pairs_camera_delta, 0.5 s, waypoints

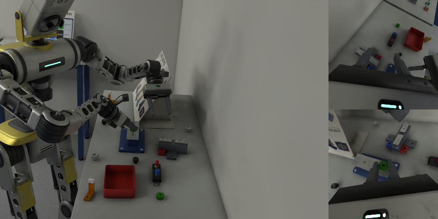R -130 70 1533, 59 45 67, 54 40 -74, 26. L -13 11 1508, 19 92 -35, -94 7 -33, 62. Base. Camera 821, 8 -90 -42

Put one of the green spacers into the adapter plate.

R: position x=-1 y=+11 z=+5 grip=-10 | base forward=+0 left=+0 turn_left=+0.0
